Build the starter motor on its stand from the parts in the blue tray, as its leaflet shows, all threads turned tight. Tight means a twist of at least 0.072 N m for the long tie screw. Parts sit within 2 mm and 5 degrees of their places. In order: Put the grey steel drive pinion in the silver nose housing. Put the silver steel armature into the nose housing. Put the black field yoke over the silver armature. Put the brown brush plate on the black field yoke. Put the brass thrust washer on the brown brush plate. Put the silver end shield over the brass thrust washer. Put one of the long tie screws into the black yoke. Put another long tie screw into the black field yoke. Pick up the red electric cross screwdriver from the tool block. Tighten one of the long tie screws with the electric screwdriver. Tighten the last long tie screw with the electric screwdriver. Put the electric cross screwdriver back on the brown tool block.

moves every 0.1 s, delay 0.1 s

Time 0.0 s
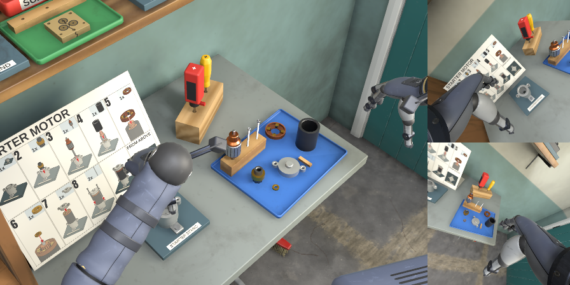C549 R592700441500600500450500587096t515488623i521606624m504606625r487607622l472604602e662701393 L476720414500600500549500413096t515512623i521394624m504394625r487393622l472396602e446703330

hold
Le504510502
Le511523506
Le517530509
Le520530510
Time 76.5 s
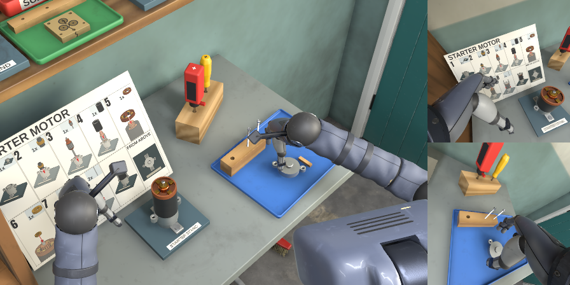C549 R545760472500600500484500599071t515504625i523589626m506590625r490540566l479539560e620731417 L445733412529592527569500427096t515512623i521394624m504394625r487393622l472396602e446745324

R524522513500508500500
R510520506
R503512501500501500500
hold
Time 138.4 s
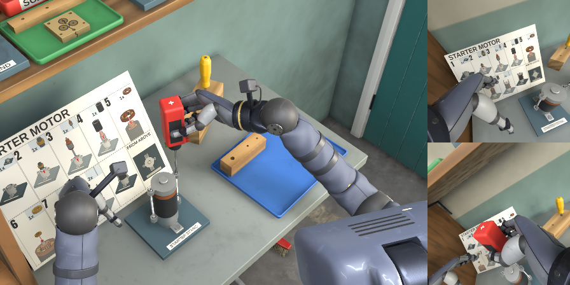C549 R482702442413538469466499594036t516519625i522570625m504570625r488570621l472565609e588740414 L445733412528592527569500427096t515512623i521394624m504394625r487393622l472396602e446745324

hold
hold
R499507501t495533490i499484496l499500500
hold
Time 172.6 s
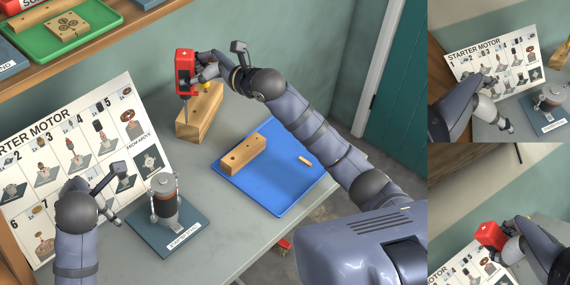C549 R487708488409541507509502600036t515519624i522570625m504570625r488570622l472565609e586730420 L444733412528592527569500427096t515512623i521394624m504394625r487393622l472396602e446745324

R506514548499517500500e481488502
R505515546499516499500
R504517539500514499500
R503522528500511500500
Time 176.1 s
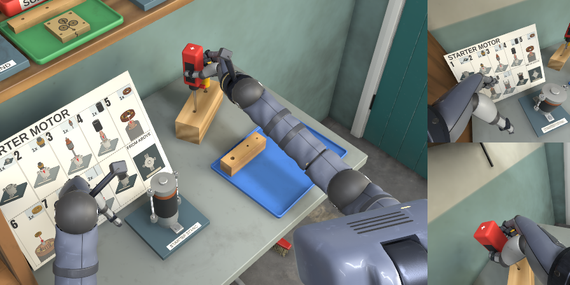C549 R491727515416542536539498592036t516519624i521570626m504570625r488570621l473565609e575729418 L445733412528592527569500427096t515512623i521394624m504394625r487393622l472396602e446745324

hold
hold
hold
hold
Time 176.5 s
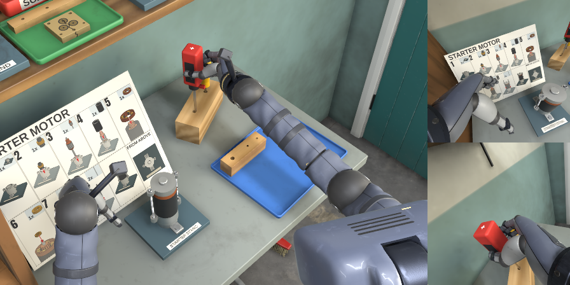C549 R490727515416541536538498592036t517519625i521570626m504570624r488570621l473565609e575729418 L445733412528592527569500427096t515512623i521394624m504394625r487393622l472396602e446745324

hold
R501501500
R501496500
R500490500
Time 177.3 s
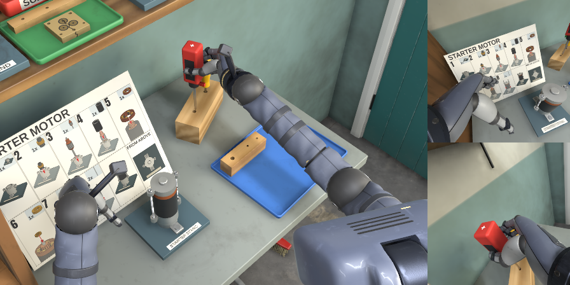C549 R491725514416542536539499592036t515519624i521570626m504570625r488570621l473565609e575728418 L444733412529592527569500427096t515512623i521394624m504394625r487393622l472396602e446745324

hold
hold
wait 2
R500500499501500501500
R500502500501500503500
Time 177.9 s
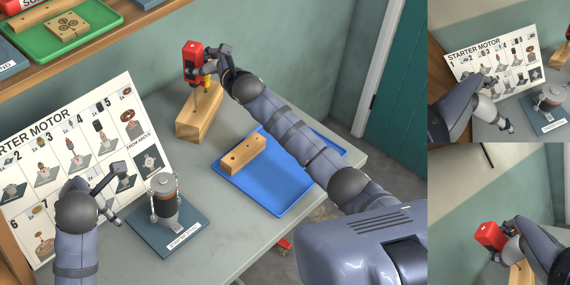C549 R491725515416542536539499592036t515519624i521570626m504570625r488570621l473565609e575728419 L444733412529592527569500427096t515512623i521394624m504394625r487393622l472396602e446745324

hold
hold
hold
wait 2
R500502499
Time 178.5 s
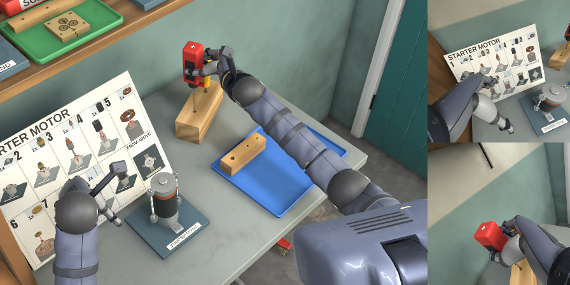C549 R490725515415540536539499592036t515519624i521570626m504570625r488570621l473565609e575729418 L444733412529592527569500427096t515512623i521394624m504394625r487393622l472396602e446745324

R499505499t502532491r500497500
R500507499
R500506499e503500501
Re503500501
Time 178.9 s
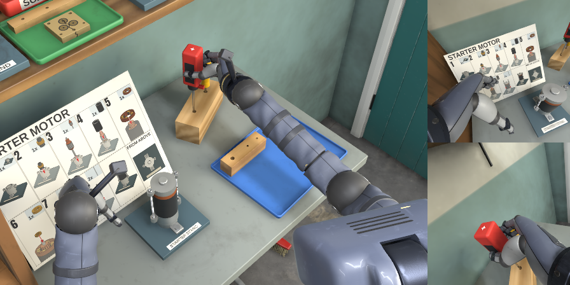C549 R490728515415540536539499592036t515519624i521570626m504570625r487571622l472565609e575729417 L444733412529592527569500427096t515512623i521394624m504394625r487393622l472396602e446745324

hold
hold
hold
R501508499
R501518498499500500500
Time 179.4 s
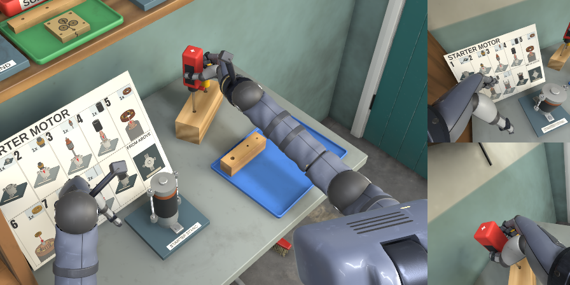C549 R490729515415540536539499592036t515519624i521570626m504570625r487570622l472565609e575729418 L444733412529592527569500427096t515512623i521394624m504394625r487393622l472396602e446745324

R501526499
R501536500
R500535501
R499516501r500495499
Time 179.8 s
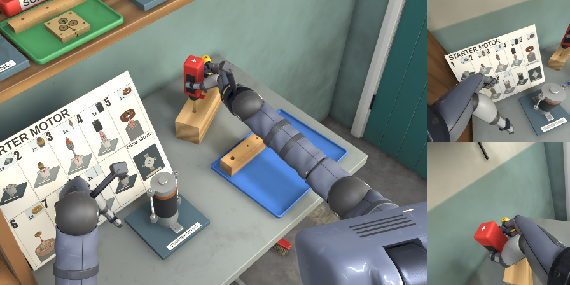C549 R491738514416540536539500592036t515519624i521569626m504570625r487571622l473565609e575733416 L445733412528592527569500427096t515512623i521394624m504394625r487393622l472396602e446745324

R500506498
hold
hold
hold
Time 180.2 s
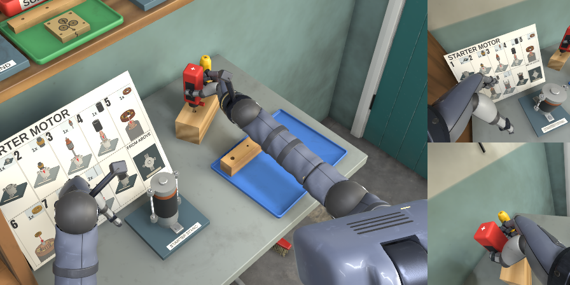C549 R490743514415540536539500592036t514518624i521569626m504570625r487570622l473565609e574734415 L445733412528592527569500427096t515512623i521394624m504394625r487393622l472396602e446745324

hold
hold
Rt501517497i500492498m500494498r501498499
Rt501500500i500500501m500499500r500499500
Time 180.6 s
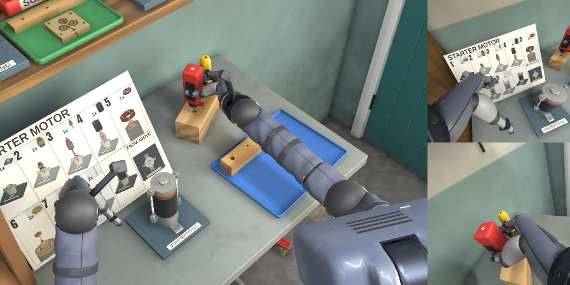C549 R490743515415540536539500592036t514518624i521569626m504570625r487570622l472565609e574734415 L444733412529592527569500427096t515512623i521394624m504394625r487393622l472396602e446745324

Rt500499500i500502500m500501500r500502500l500502500
Rt500498500i500503500m500503500r500503500l500503500
Rt500498500i500504500m500504500r500504500l500505500
Rt501494500i500509500m500508500r500508500l500512500
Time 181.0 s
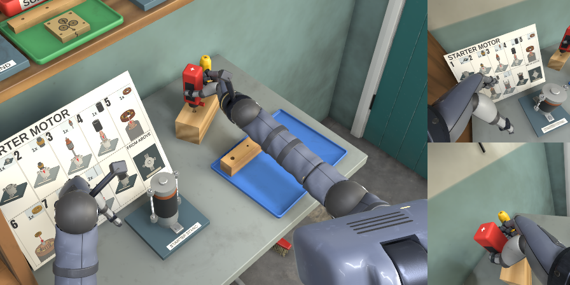C549 R490743514415540536539500592041t514516625i521571626m504572625r487572622l472567609e574734415 L444733412529592527569500427096t515512623i521394624m504394625r487393622l472396602e446745324

R501501500t501491499i500513499m500513500r500513500l500517501
Rt501493499i500511499m500510500l501514501
Rt500497500
Rl500504500
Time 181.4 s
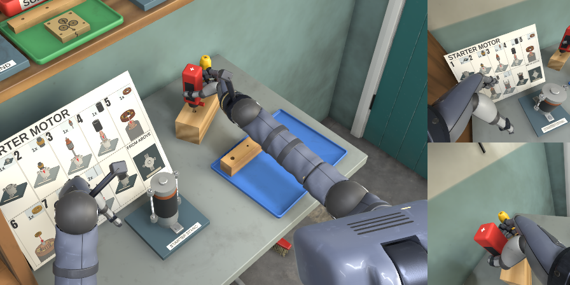C549 R490742514415540536539500592060t515508624i521583625m504583625r487584622l472584610e574734415 L445733412528592527569500427096t515512623i521394624m504394625r487393622l472396602e446745324

hold
hold
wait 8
R505497498
R513492495
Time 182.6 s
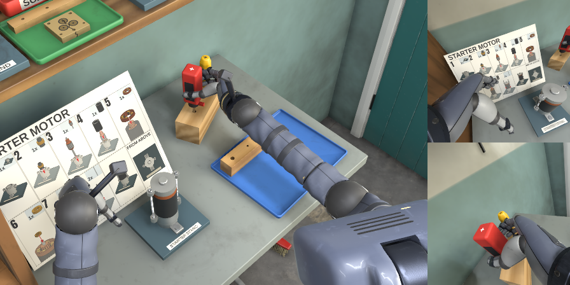C549 R490743514415540536539500592062t515508625i521585625m504585625r487586622l472588610e574734415 L445733412529592527569500427096t515512623i521394624m504394625r487393622l472396602e446745324

R520487492
R524485490e529509501
R525482489
R525479489
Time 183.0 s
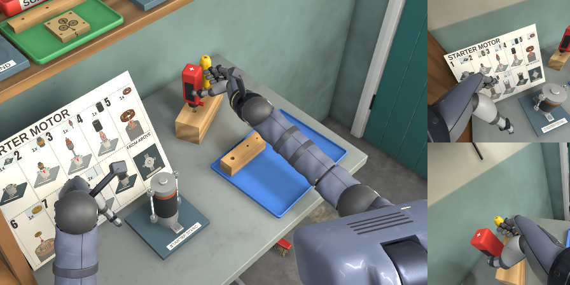C549 R498738511416540536539500592062t515508625i521585625m504585625r487586622l472588610e583738415 L445733412529592527569500427096t515512623i521394624m504394625r487393622l472396602e446745324

R522478490
R517481492
R511487495
hold
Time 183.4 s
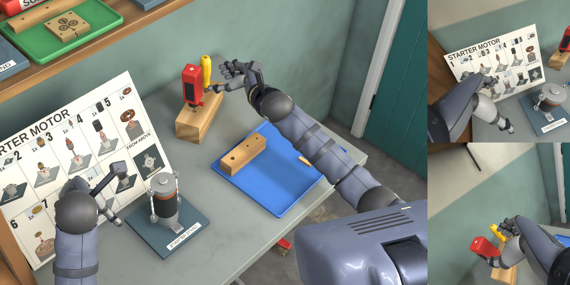C549 R507729507416540536539500592062t515508625i521585625m504585625r487586622l472588610e593739415 L445733412529592527569500427096t515512623i521394624m504394625r487393622l472396602e446745324

hold
R500500500
hold
hold
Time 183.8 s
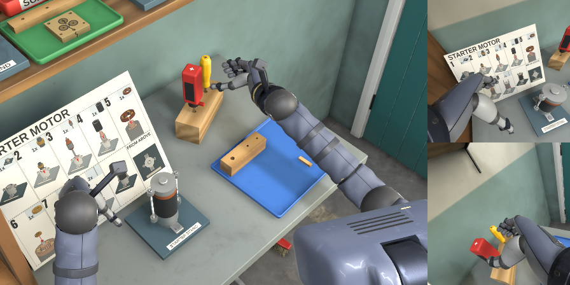C549 R508728507415540536539500592062t515508625i521585625m504585625r487586622l472588610e594739415 L444733412529592527569500427096t515512623i521394624m504394625r487393622l472396602e446745324

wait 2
R500500501
hold
R500500501
hold
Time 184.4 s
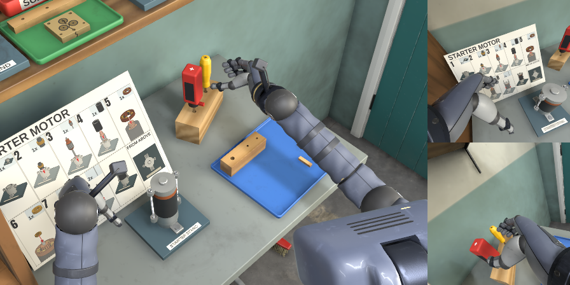C549 R508728507415540536539500592062t515508625i521585625m504585625r487586622l472588610e594739415 L445733412529592527569500427096t515512623i521394624m504394625r487393622l472396602e446745324

hold
hold
hold
hold
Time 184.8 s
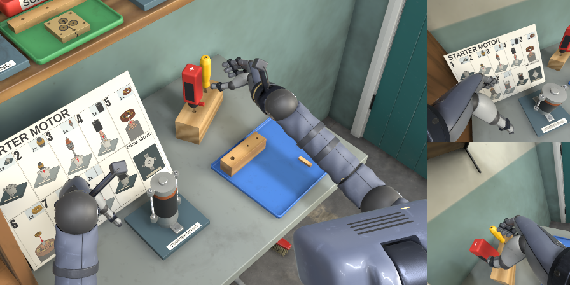C549 R508728507415540536539500592062t515508625i521585625m504585625r487586622l472588610e594739415 L445733412528592527569500427096t515512623i521394624m504394625r487393622l472396602e446745324

hold
hold
hold
hold
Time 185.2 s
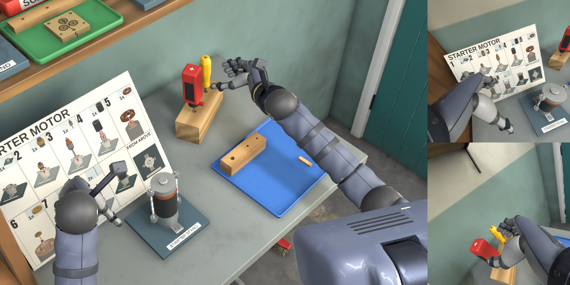C549 R508728507415540536539500592062t515508625i521585625m504585625r487586622l472588610e594739415 L445733412528592527569500427096t515512623i521394624m504394625r487393622l472396602e446745324

done
